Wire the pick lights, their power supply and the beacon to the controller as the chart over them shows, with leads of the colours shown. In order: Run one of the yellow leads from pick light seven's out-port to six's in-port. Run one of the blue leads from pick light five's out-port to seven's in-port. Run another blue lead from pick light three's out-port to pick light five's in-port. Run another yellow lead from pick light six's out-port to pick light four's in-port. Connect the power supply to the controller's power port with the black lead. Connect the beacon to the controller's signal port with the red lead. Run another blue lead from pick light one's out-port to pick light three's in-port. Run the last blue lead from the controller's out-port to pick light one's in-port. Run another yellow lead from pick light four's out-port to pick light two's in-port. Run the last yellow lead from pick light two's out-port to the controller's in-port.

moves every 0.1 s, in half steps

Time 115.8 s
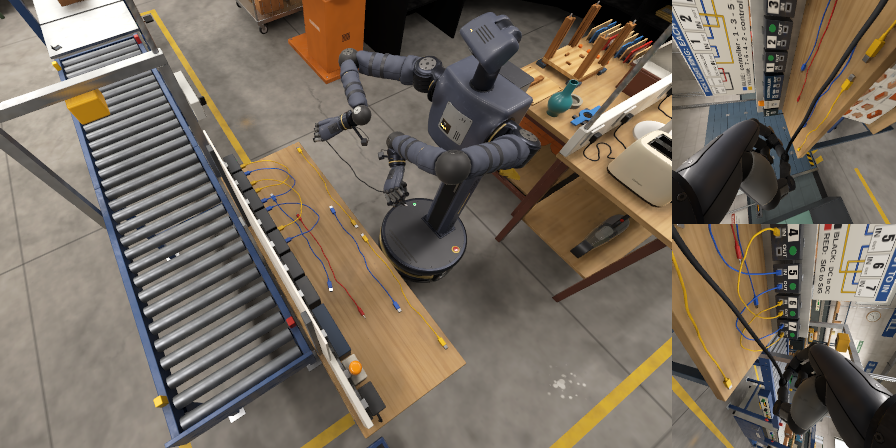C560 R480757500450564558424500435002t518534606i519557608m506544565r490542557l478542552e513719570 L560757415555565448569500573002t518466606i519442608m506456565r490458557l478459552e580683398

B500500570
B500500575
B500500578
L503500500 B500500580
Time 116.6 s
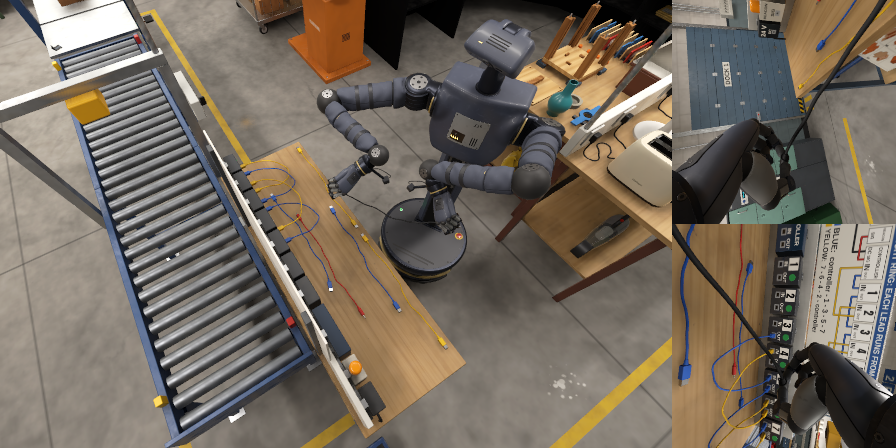C560 R494757431429564529462500408002t518534606i519557608m506544565r490542558l478542552e492720509 L605757391573565478528500596002t518466606i519442608m506456565r490458557l478459552e629683385

B500500570
B500500565
B500500558
B500500550
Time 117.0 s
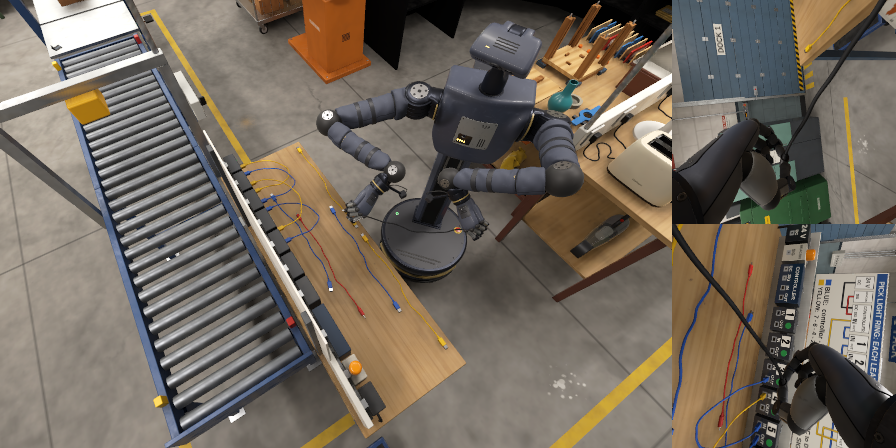C560 R509757406425564515480500402002t518534606i519557608m506544565r490542558l478542552e492720481 L625757388576565493510500600002t518466606i519442608m506456565r490458557l478459552e651683387

L499498501 B500500542
R499500501 B500500533
R497500503 B500500523
L497500500 B500500513
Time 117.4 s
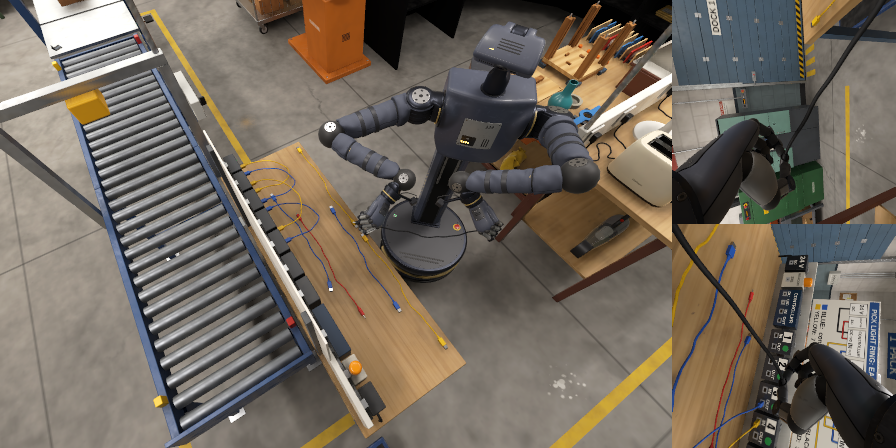C560 R518757396424564508489500401002t518534606i519557608m506544565r490542558l478542552e494719467 L635757388576565500501500600002t518466606i519442608m506456565r490458557l478459552e662683390

R497500503 B501500504
B508500500
L499500501 B520500499
B532500499
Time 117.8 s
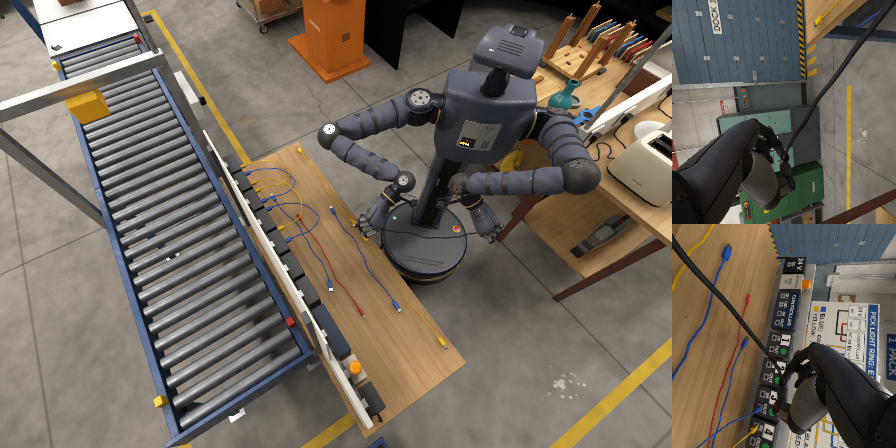C560 R516756391424564507489499401002t518534606i519557608m506544565r490542558l478542552e493719462 L633756384576565499500501600002t518466606i519442608m506456565r490458557l478459552e662683386

B542500499
B551500499
B558500499
B563500499
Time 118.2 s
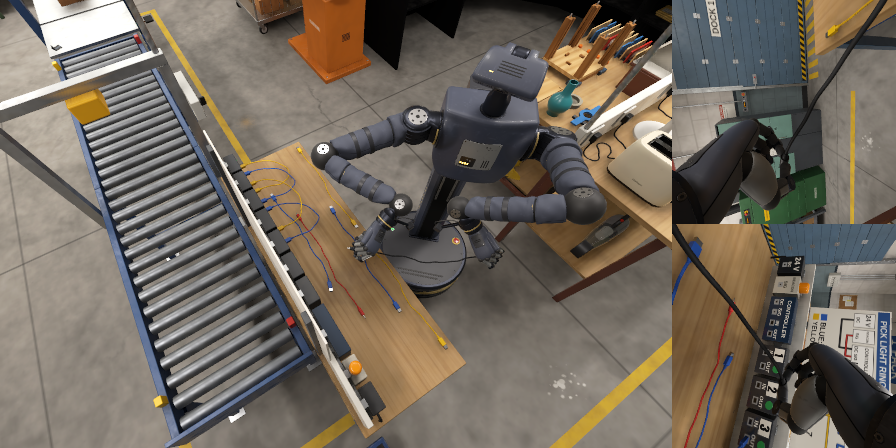C560 R511757368424564508489500401002t518534606i519557608m506544565r490542558l478542552e489719442 L628757360576565499500500600002t518466606i519442608m506456565r490458557l478459552e657683365

B565500499
B565500499
B562500500
B558500500
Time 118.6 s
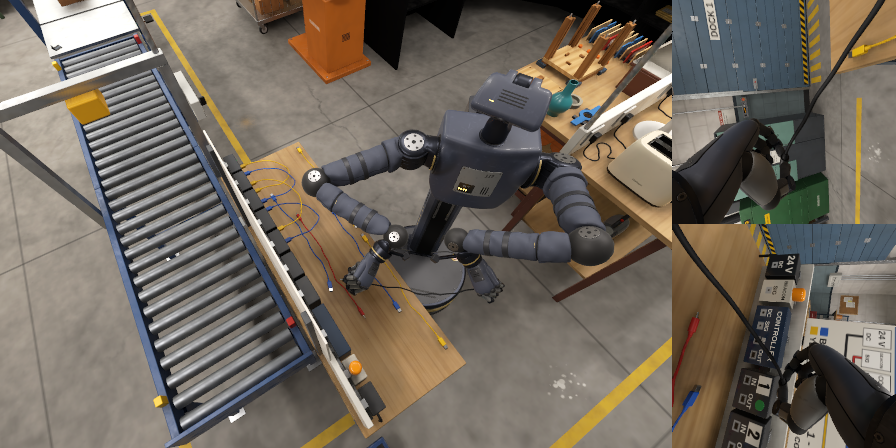C560 R505757343424564508489500401002t518534606i519557608m506544565r490542558l478542552e482719415 L622757336576565500500500600002t518466606i519442608m506456565r490458557l478459552e650683338

B551500500
B542500500
B532500500
B521500500
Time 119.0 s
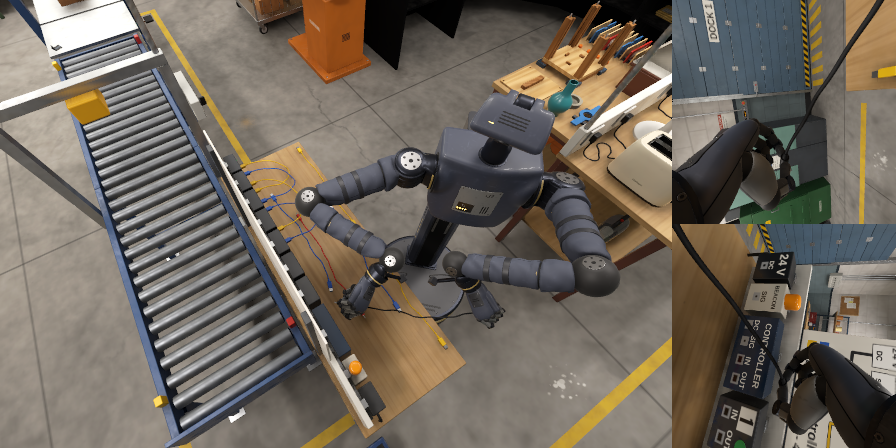C560 R501757325424564508489500401002t518534606i519557608m506544565r490542558l478542552e478719396 L618757317576565500500500600002t518466606i519442608m506456565r490458557l478459552e646683320

B509500499
B502500495
B500500486
B499500474
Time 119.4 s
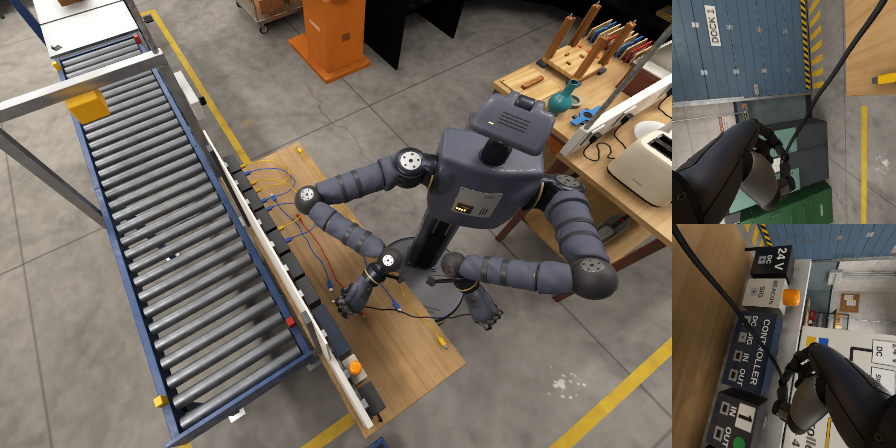C560 R498757327424564510486500401002t518534606i519557608m506544565r490542558l478542552e477719396 L615757316576565497503500600002t518466606i519442608m506456565r490458557l478459552e643683317

R497502500 B499500462
R496502501 L496500498 B500500452
B500500444
B500500436
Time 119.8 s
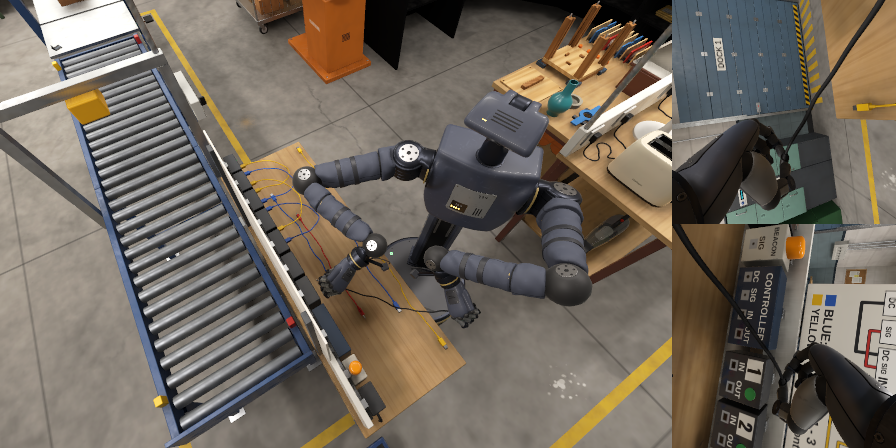C560 R484757345427564522471500404002t518534606i519557608m506544565r490542558l478542552e475719416 L598757316575565486518500598002t518466606i519442608m506456565r490458557l478459552e629683314

R500498503 L500498503 B500500430
L499500501 B500500425
B500500423
R501500501500502500500 B500500422
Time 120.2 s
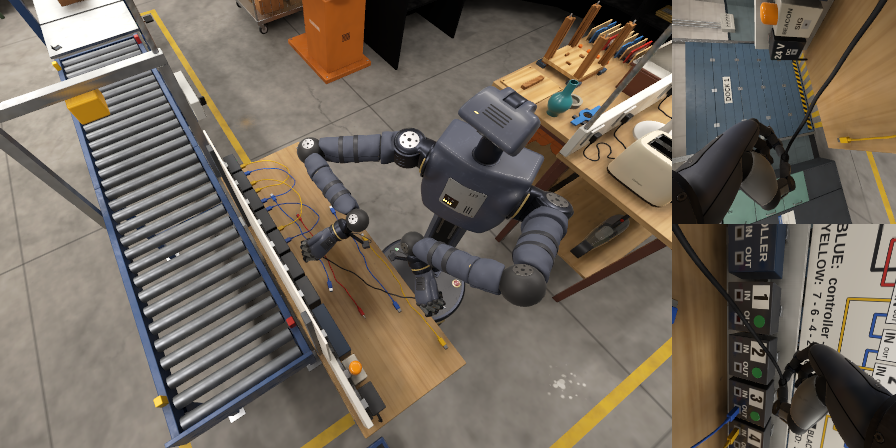C560 R471757373432564536453500412002t518534606i519557608m506544565r490542558l478542552e477719447 L577757322571565471538500593002t518466606i519442608m506456565r490458557l478459552e604683314

B500500423
B500500425
B500500429
B500500434
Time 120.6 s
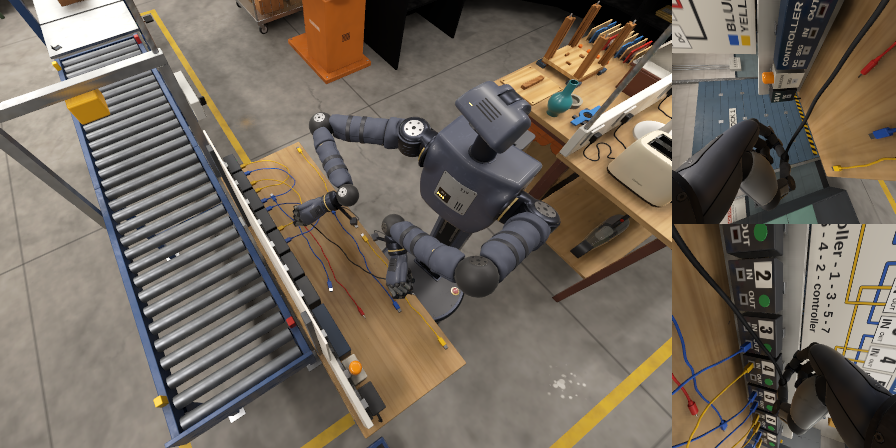C560 R464757411444564552432500427002t518534606i519557608m506544565r490542558l478542552e486719478 L553757335561565455560500580002t518466606i519442608m506456565r490458557l478459552e580683319

B500500442
B500500451
R500498497 L503500497 B500500461
B500500471
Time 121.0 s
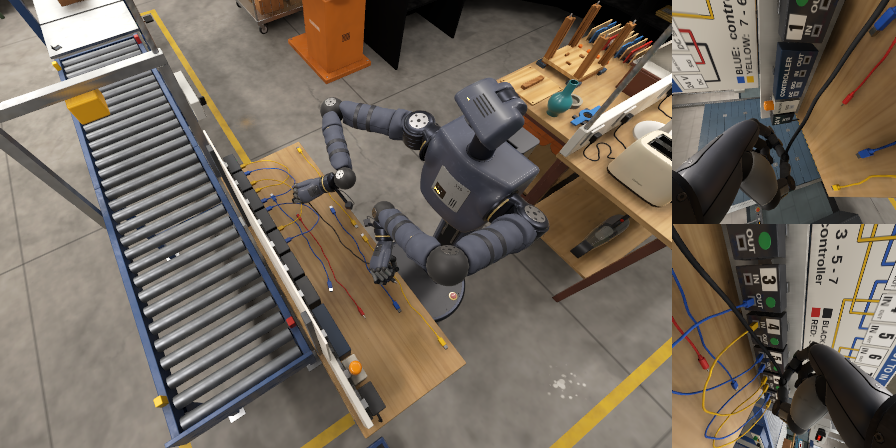C560 R463757430451564559423500436002t518534606i519557608m506544565r490542558l478542552e496719497 L542757344555565447569500572002t518466606i519442608m506456565r490458557l478459552e564683325

R502498496 B500500482
R502500496500498500500 L503500497i500503499l500500501
hold
hold
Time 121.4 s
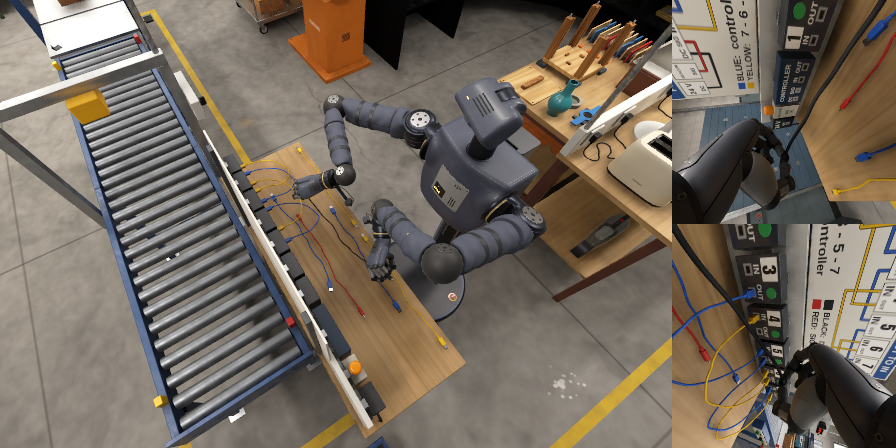C560 R464757435453564560421500438002t518534606i519557608m506544565r490542558l478542552e498719501 L540757346553565445572500570002t518466606i518442608m506456565r490458558l478459553e561683327

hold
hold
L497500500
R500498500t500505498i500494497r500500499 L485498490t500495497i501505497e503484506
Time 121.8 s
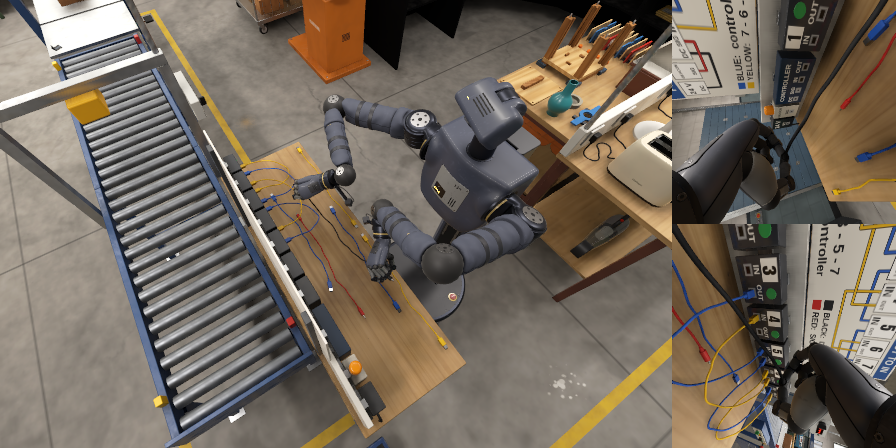C560 R464757434453564560421500438002t518534606i519557608m506544565r490542558l478542552e498719500 L540757345553565445572500570002t518466606i518442608m506456565r490458558l478459553e561683327

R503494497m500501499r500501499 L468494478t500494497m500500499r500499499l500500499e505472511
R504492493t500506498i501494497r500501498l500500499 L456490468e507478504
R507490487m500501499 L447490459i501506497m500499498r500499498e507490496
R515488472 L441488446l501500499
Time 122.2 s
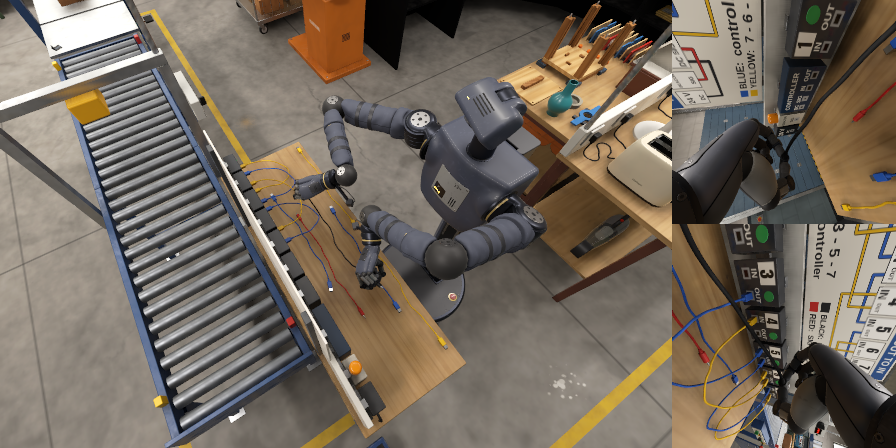C560 R465755432452564560421499438002t518534607i518557608m506545564r490543556l478542551e497719499 L529755337553565445571500570002t518465606i518442608m506455563r490457556l478459552e562679328

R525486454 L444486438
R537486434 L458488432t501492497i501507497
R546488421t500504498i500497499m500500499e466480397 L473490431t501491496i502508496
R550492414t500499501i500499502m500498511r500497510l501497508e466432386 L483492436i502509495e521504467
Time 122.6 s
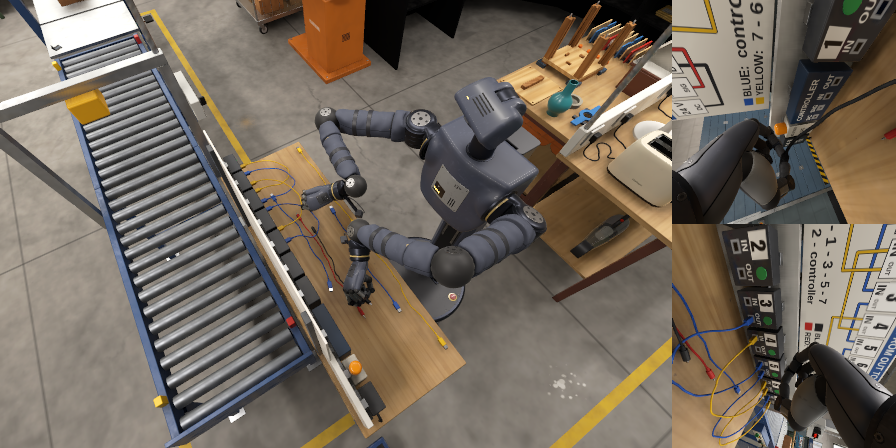C560 R472753420453565560422500438000t518539605i519552606m506545563r490543556l478542551e491719483 L521753325554565446571500570002t518465606i518442608m506455563r490457556l478459551e565679323

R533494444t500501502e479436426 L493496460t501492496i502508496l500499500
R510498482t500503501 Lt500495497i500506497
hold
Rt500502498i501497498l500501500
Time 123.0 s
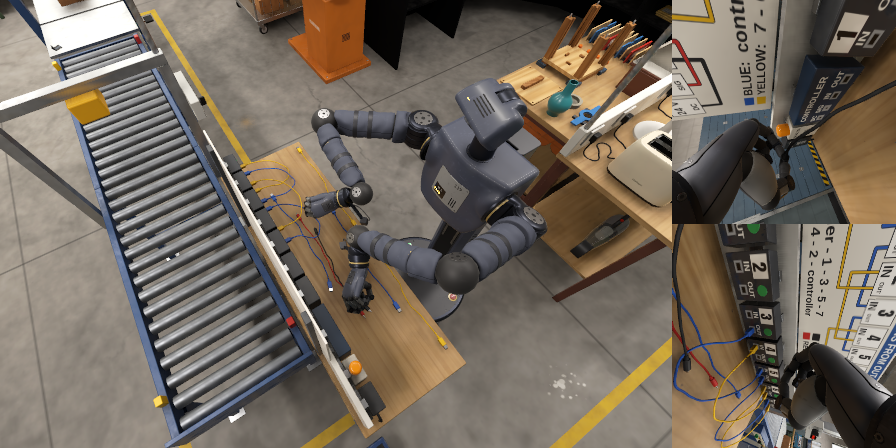C560 R476752413452564560421500438000t518540607i519552608m506543574r490540566l479539559e488711473 L520752320553565445572500570002t518465606i518442608m506455563r490457556l478458551e567680320

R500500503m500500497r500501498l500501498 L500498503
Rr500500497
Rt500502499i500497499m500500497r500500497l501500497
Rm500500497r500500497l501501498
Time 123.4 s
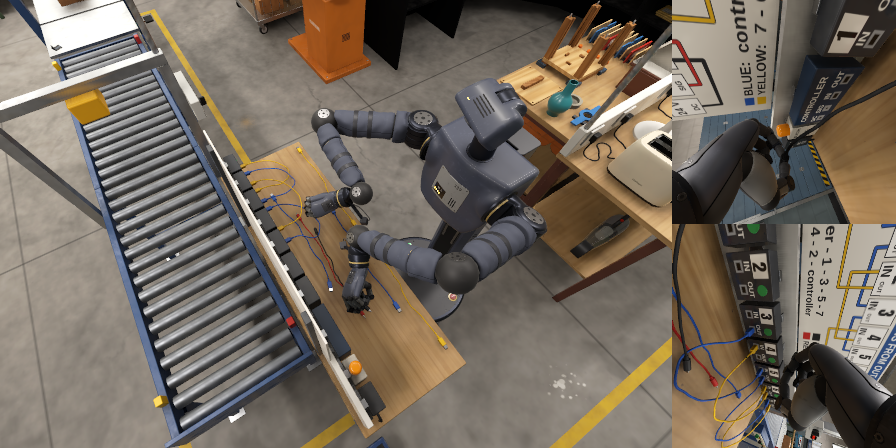C560 R476752413453564560421500438000t518540606i520551607m506543571r490540563l479539556e488711473 L520752320553565445572500570002t517465606i518442608m506455563r490457556l478458551e567680320

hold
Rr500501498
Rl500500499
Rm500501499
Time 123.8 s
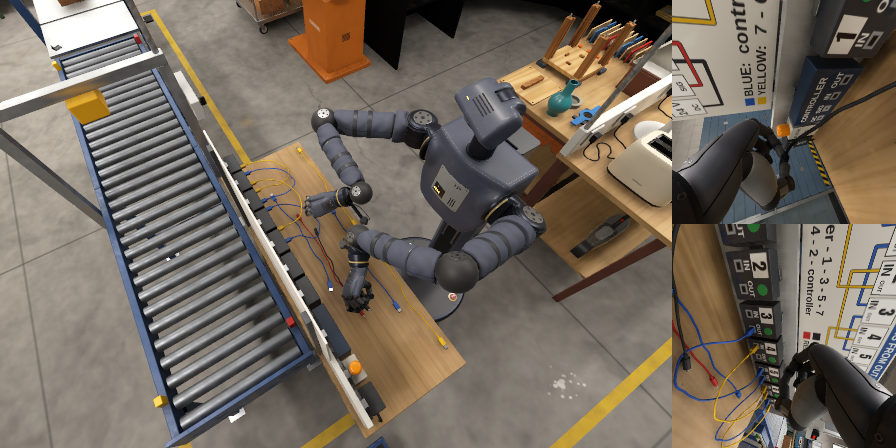C560 R476752413453565560421500438000t518539606i520551608m506543569r490541561l479540555e488711473 L520752320553565445572500570002t517465606i518442608m506455563r490457556l478458551e567680320

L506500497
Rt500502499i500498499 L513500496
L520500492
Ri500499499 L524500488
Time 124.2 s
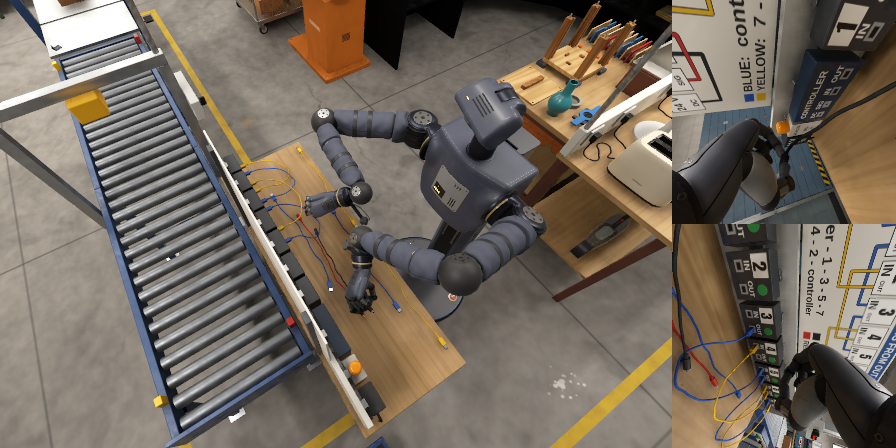C560 R476752413453565560421500438000t517539606i519551608m507544568r490541561l479540555e488711473 L523752319553565445572500570002t517466606i518442608m506455563r490457556l478458551e569679318

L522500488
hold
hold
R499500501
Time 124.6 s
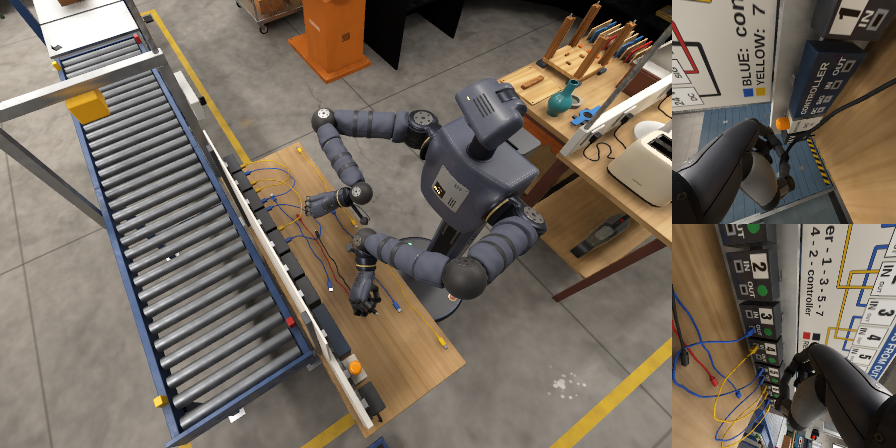C560 R476752413453564560421500438000t517539606i519551608m507544568r490541561l479540555e488711473 L525752317553565445572500570002t517466606i518442608m506455563r490457556l478458551e571679316

hold
hold
hold
Rt501498503i500502502
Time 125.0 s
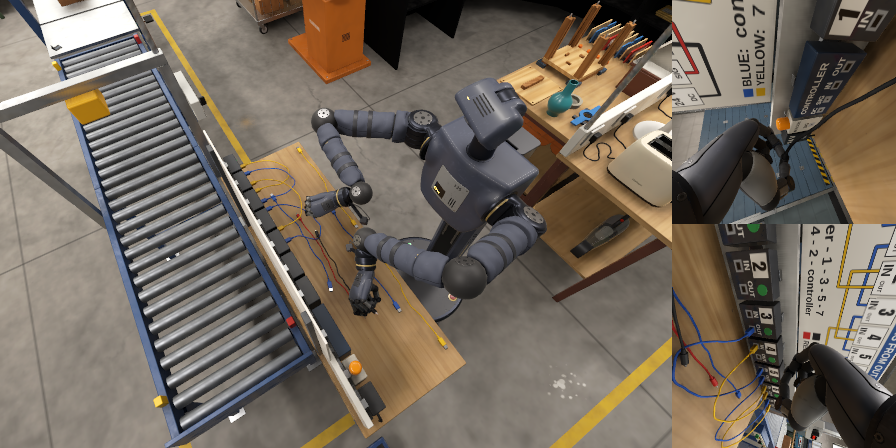C560 R476752413453564560421500438000t517539606i519551608m507544568r490541561l479540555e488711473 L525752318553565445572500570002t517466606i518442608m506455563r490457556l478458551e570679317

Rt501488513i497519516m500500502r500500501
Rt498467519i495541519r500500502l500500502
Rt497456513i497549510m500499505r500499504
Rt498463504m500499505r500499505l500500503
